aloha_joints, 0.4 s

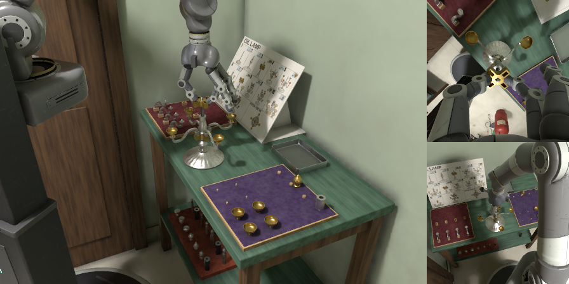R joints 44 30 12 121 -22 35 49, 441 -255 221, 1 -1 -100, 18 -98 1, 21, tips 0 -24 175, 30 95 176, 0 20 178, -30 95 176. Torso joints 915. Base. Camera -516 -772 712, 77 38 -51, 44 -90 -1
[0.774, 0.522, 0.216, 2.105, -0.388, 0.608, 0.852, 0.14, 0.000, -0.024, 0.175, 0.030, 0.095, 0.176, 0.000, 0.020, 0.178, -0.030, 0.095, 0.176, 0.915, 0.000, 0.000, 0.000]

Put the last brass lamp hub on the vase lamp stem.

[0.767, 0.539, 0.208, 2.104, -0.389, 0.589, 0.862, 0.04, 0.000, -0.010, 0.170, 0.030, 0.094, 0.176, 0.000, -0.001, 0.169, -0.030, 0.095, 0.176, 0.915, 0.000, 0.000, 0.000]
